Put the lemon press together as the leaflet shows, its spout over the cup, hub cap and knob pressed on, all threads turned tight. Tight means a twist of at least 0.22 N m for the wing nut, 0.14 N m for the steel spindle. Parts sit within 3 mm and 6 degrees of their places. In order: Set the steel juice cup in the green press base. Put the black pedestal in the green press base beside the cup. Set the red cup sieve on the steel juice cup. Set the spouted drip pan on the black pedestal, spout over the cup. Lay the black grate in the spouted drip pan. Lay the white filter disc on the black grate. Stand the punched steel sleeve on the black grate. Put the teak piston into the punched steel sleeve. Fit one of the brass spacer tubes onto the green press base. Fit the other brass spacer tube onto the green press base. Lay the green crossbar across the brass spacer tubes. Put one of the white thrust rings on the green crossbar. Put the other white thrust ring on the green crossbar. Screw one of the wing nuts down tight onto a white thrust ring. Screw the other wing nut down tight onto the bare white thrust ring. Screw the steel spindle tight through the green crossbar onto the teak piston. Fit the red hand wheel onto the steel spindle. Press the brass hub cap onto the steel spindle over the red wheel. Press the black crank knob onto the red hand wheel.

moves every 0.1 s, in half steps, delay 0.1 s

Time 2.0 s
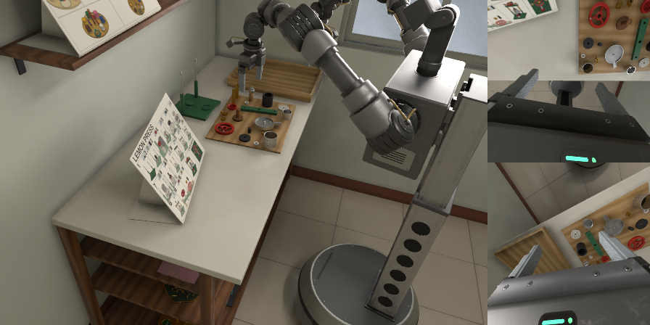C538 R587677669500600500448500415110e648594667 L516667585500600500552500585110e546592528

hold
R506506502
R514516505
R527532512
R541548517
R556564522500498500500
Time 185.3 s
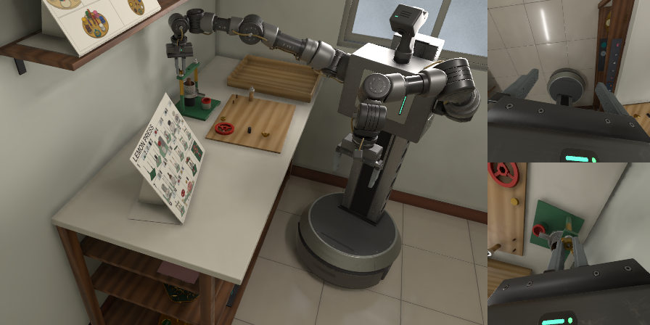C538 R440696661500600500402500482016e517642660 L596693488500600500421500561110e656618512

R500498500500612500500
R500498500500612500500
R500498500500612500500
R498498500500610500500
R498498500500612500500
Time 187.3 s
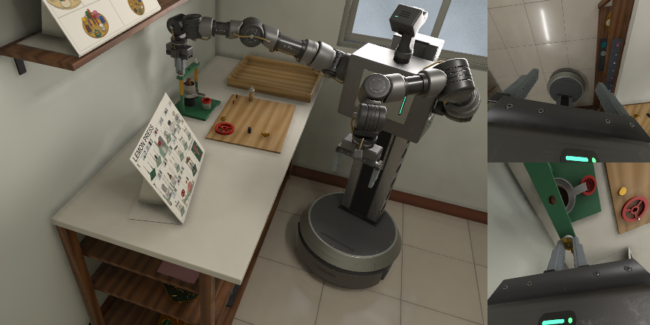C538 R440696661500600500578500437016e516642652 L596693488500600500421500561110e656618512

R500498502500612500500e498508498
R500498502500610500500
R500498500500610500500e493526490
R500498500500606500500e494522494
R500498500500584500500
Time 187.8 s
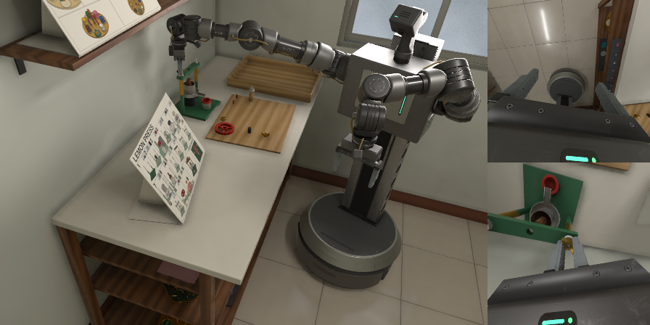C538 R440696661500600500501500400016e515645651 L596693488500600500421500561110e656618512

R500498502500556500530
R500498500500532500500
R502498500500516500500e500496502
R502500500500506500500
hold
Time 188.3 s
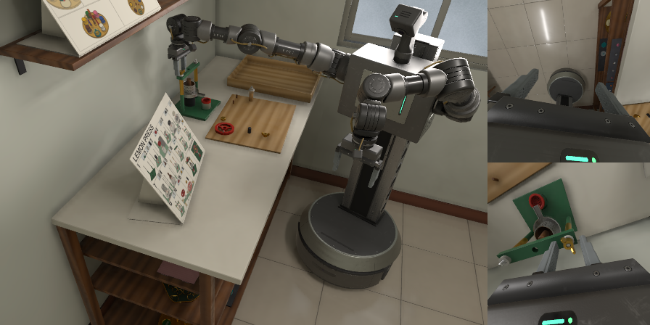C538 R440696661500600500455500411046e515647650 L596693488500600500421500561110e656618512

hold
hold
hold
R500500500500458500500
R500498500500414500500
R502498500500392500500
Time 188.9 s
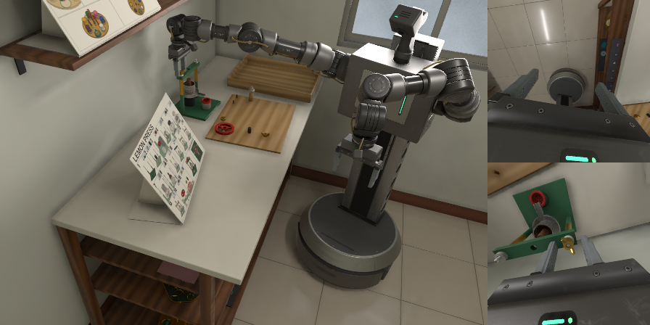C538 R440696661500600500472500404046e515647650 L596693488500600500421500561110e656618512

R502498500500392500500
R502498500500392500500
R500498500500392500500
R500500500500392500500
R500500500500390500500
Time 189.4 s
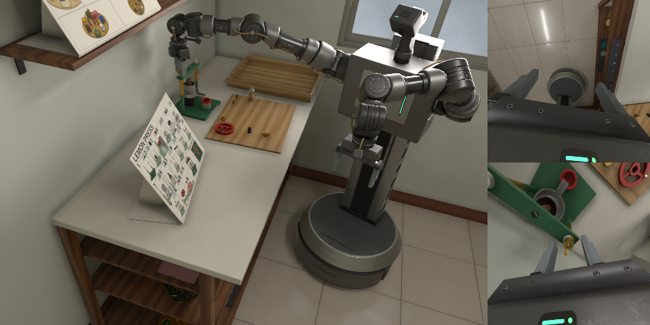C538 R440696661500600500570500428046e517638654 L596693488500600500421500561110e656618512

R500500500500390500500
R500498500500392500500
R500498502500390500500
R500498502498392500500
R502500500498390500500e496518522
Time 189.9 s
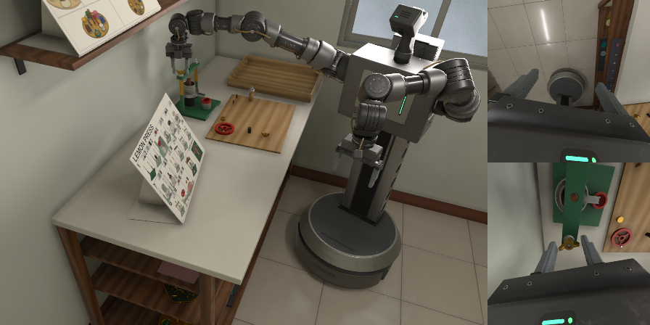C538 R440696661500600500599500517046e518638658 L596693488500600500421500561110e656618512

R502500500500390500500
R502500500500392500500
R500500498500392500500
R500500500500392500500
R500500500498396500500e495524510
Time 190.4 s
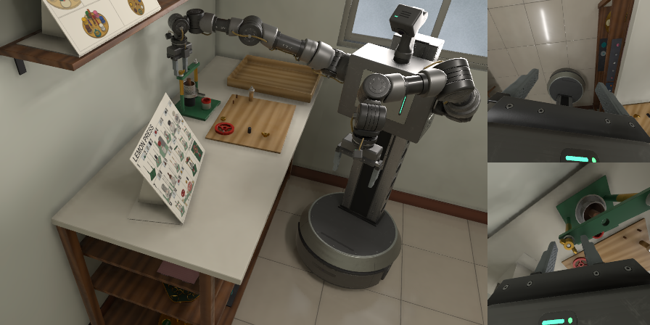C538 R440696661500600501542499591046e516646662 L596693488500600500421500561110e656618512

R502500502498418500500
R502500500500446500460
R502498500500468500460e498500498
R500498498500492500460
R500498498500540500460e507468487
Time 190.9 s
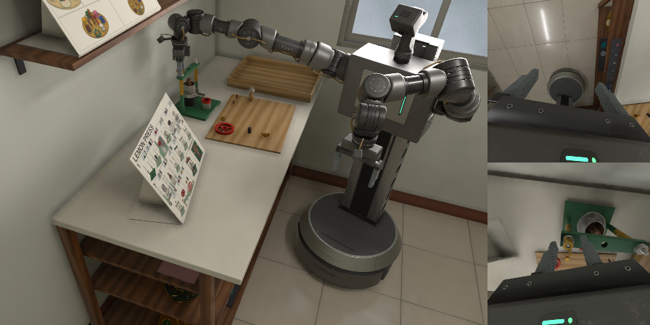C538 R440696661500600500499500600029e515647662 L596693488500600500421500561110e656618512

R500500500500586500471
R502498500500612500500
R502498500500620500500
R502498500500622500500
R502498500500622500500
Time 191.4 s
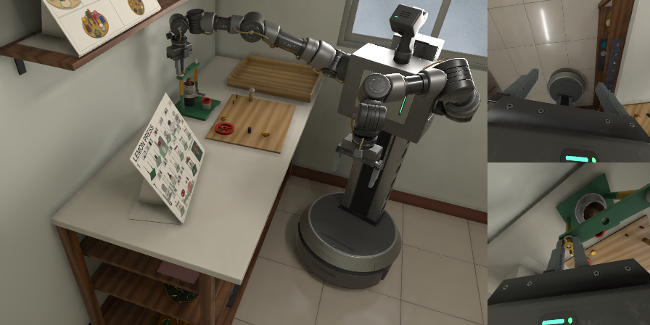C538 R440696661500600500570500571017e517639659 L596693488500600500421500561110e656618512

R502498500500620500500
R500498500500620500500
R500498500500622500500
R500498500500618500500e495510488
R500498500500618500500
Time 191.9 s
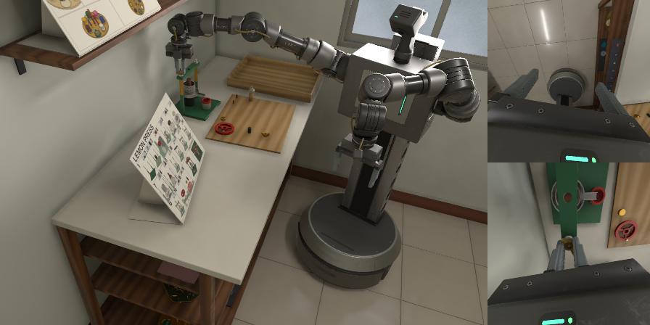C538 R440696661500600500594500465016e518638654 L596693488500600500421500561110e656618512

R500498500500612500500
R500498500500574500500
hold
hold
hold
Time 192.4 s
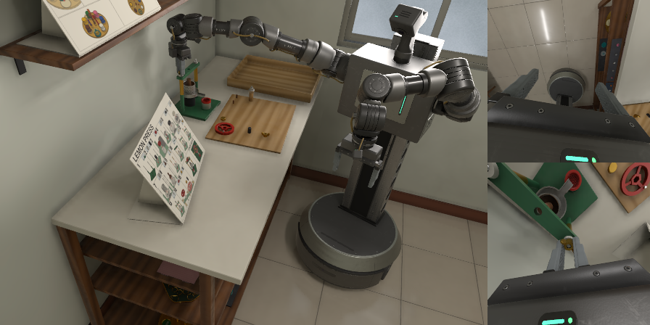C538 R441696661500600500563500423017e516641652 L596693488500600500421500561110e656618512

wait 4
R500498500500502502517
hold
hold
hold
R500492500
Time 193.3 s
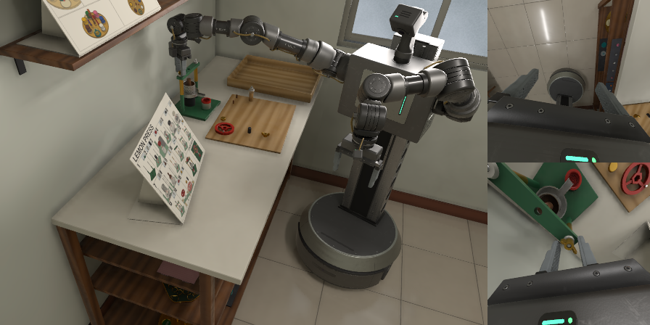C538 R440696661499600500563500422034e517640653 L596693488500600500421500561110e656618512

R502478500
R502466500
R502464500
R504474498500498500500
R512488493500494498500
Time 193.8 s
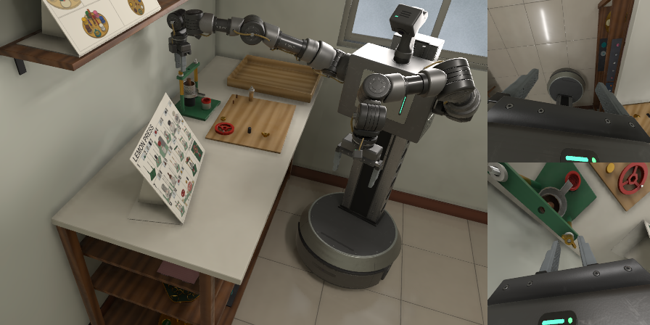C538 R441690661499600500563500422034e517639652 L596693488500600500421500561110e656618512

R525496488500486498500
R539498483500480500500
R553498478500472502500
R564500473502466500500
R568506471502462500500
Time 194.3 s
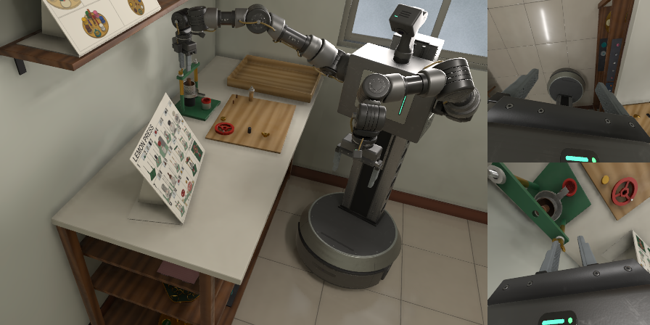C538 R449690657499600499575500434034e525621653 L596693488500600500421500561110e656618512

R566514471500462500500
R566522471500462498500
R564526471500460498500
R562530471500460500500
R562534471500460500500e522480528
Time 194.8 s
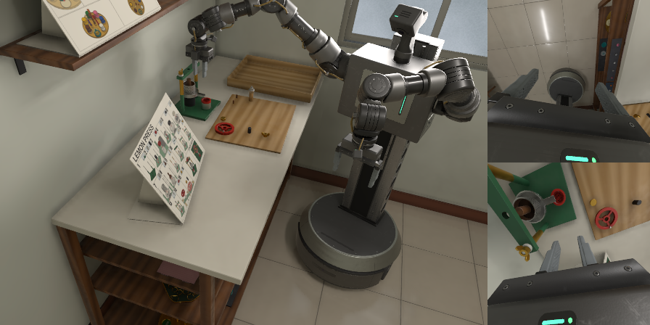C538 R466694650500600500593500463034e535608659 L596693488500600500421500561110e656618512

R562538473500462500500e515490535
R560538476500462498500e509500541
R562538473500462498500e505504542
R562536473500462498500e501510544
R562534473500462500500e499514542
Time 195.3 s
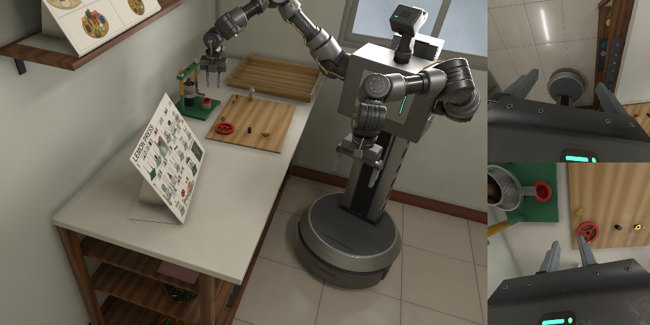C538 R481704643500600500600500496034e538608669 L596693488500600500421500561110e656618512

R562534473500460500500e498512530
R564536471500460500500
R564534471500460498500
R564532471500462498500
R562532471500462500500
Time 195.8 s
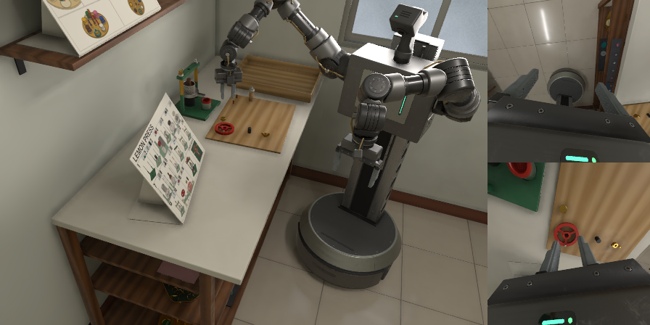C538 R496712637500600500596500528034e538609673 L596693488500600500421500561110e656618512

R564532471500462500500e491514509
R564530471500460500500e487520509
R564528473500462498500e490512499
R564530473500462498500
R564528471500462500500
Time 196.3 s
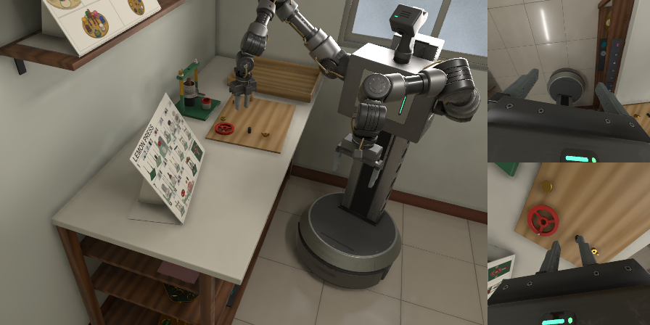C538 R512720630500600500581500558034e536612674 L596693488500600500421500561110e656618512

R566528469500460500500
R566528471500460500500
R566528471498462498500e480516471
R562530473498464498500e474526474
R555532478500468500500e475526466
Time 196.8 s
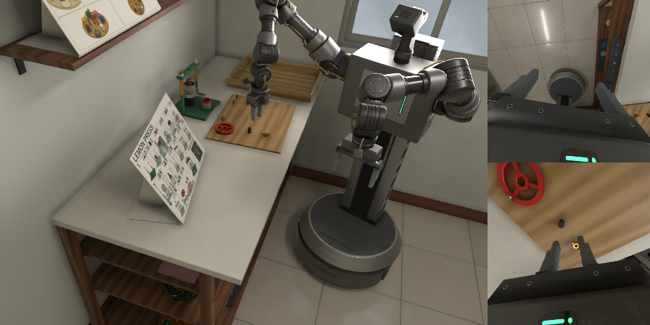C538 R530728622500600500554500584034e531614664 L596693488500600500421500561110e656618512

R541532481500476500500e481520459
R531530486500482500500
R519524491
R510518497500496500500
R502512500
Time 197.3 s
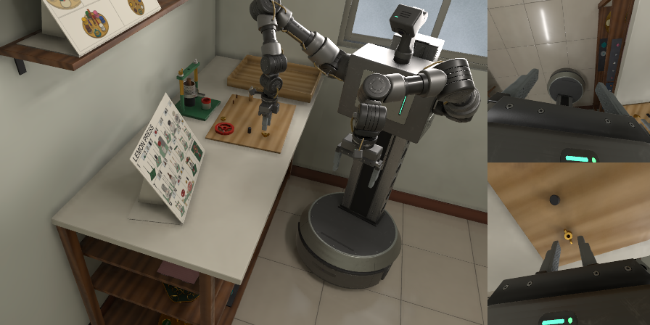C538 R538735618500600500539500592034e528618656 L596693488500600500421500561110e656618512

hold
hold
hold
hold
hold
R498516500
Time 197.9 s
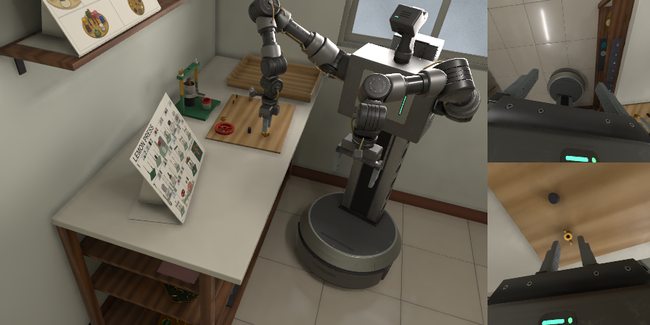C538 R538737618500600500539500592034e527619655 L596693488500600500421500561110e656618512

R496534498498502498500
R496540498
R498534500
R500524500
R502512500
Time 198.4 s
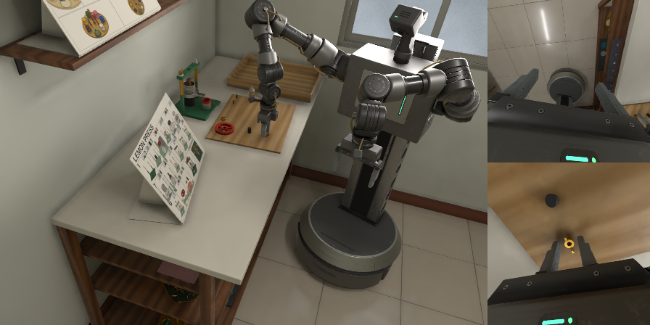C538 R537744618501600500540500592034e523625654 L596693488500600500421500561110e656618512

R502504500
hold
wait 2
R500500500500500500466
hold
hold
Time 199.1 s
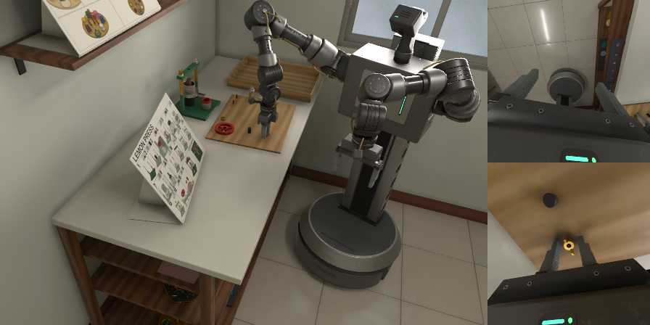C538 R538745618500600499540500592029e523626653 L596693488500600500421500561110e656618512

hold
hold
hold
R500492500
R498478502500498500500
R494464506500494500500
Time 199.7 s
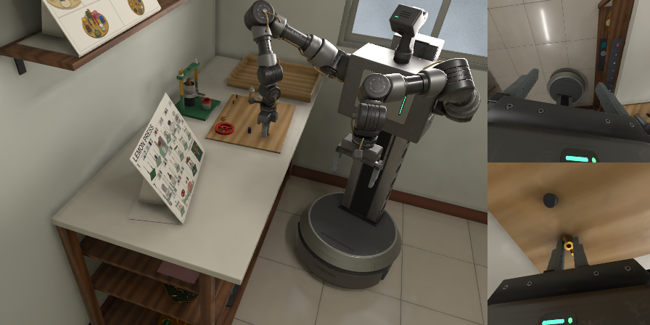C538 R538745618500600499540500592017e523626653 L596693488500600500421500561110e656618512

R487454513500490500500
R476448524500484500500
R464444533502476500500
R455448543502470500500
R447456550500464500500
